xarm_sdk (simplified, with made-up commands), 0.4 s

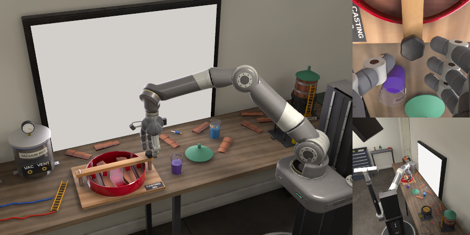R 590 -424 132, 0 0 -100, -10 -99 0, 46, tips 0 -36 176, 30 34 178, 0 33 178, -30 33 178. Base. Camera 1121 1040 1226, -35 -79 -51, -92 40 1
arm.set_servo_cartesian([590.1, -423.6, 132.1, 179.8, -0.2, -5.9])
arm.set_gripper_position(256)
arm.move_thumb(0.0, -36.0, 176.2)
arm.move_index(30.3, 34.0, 178.5)
arm.move_middle(0.0, 33.2, 178.2)
arm.move_ring(-30.3, 32.6, 177.6)
base.move(0.0, 0.0, 0.0)

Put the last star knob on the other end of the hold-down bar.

arm.set_servo_cartesian([570.5, -435.3, 177.5, 174.0, 0.9, -5.4])
arm.set_gripper_position(307)
arm.move_thumb(0.0, -44.0, 176.2)
arm.move_index(30.3, 41.5, 178.5)
arm.move_middle(0.0, 41.2, 178.2)
arm.move_ring(-30.3, 41.7, 178.6)
base.move(-0.1, 0.0, 0.0)
